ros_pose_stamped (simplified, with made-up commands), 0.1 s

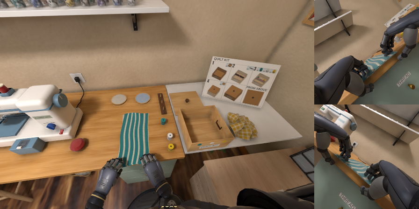R 318 27 -3, 64 28 -72, 66 28 69, 30, tips 15 29 124, 21 76 125, 4 72 126, -13 69 122, -27 72 109. L 319 148 -1, 64 -29 -72, -65 29 -70, 31, tips 15 -24 125, 21 -70 126, 4 -70 126, -12 -66 122, -27 -70 109. Base. Head -8 48. Camera 128 -11 657, 66 -9 -74, -14 -99 0
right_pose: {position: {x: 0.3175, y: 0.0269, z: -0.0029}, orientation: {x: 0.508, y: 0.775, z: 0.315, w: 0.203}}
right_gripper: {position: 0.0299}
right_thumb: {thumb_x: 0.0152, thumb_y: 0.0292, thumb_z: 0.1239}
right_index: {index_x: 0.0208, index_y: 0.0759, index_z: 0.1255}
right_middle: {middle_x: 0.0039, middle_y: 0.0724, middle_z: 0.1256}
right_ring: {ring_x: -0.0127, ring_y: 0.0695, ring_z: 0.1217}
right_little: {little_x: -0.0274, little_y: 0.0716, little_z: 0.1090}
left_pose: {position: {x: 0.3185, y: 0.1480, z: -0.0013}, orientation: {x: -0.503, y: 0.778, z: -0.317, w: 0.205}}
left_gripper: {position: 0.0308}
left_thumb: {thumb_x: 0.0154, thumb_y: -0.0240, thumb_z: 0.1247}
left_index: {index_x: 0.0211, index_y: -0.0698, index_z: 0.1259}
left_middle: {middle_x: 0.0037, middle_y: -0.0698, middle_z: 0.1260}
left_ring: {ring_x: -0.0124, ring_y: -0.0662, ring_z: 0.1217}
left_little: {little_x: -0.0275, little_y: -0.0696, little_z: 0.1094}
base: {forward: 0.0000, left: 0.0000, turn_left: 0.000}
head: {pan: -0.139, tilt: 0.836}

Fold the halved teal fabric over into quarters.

right_pose: {position: {x: 0.3150, y: 0.0277, z: -0.0004}, orientation: {x: 0.508, y: 0.776, z: 0.314, w: 0.203}}
right_gripper: {position: 0.0234}
right_thumb: {thumb_x: 0.0150, thumb_y: 0.0312, thumb_z: 0.1242}
right_index: {index_x: 0.0208, index_y: 0.0646, index_z: 0.1255}
right_middle: {middle_x: 0.0045, middle_y: 0.0728, middle_z: 0.1251}
right_ring: {ring_x: -0.0125, ring_y: 0.0641, ring_z: 0.1217}
right_little: {little_x: -0.0274, little_y: 0.0670, little_z: 0.1094}
left_pose: {position: {x: 0.3157, y: 0.1475, z: 0.0005}, orientation: {x: -0.503, y: 0.778, z: -0.315, w: 0.204}}
left_gripper: {position: 0.0210}
left_thumb: {thumb_x: 0.0154, thumb_y: -0.0290, thumb_z: 0.1242}
left_index: {index_x: 0.0211, index_y: -0.0634, index_z: 0.1254}
left_middle: {middle_x: 0.0037, middle_y: -0.0635, middle_z: 0.1253}
left_ring: {ring_x: -0.0124, ring_y: -0.0612, ring_z: 0.1217}
left_little: {little_x: -0.0275, little_y: -0.0645, little_z: 0.1094}
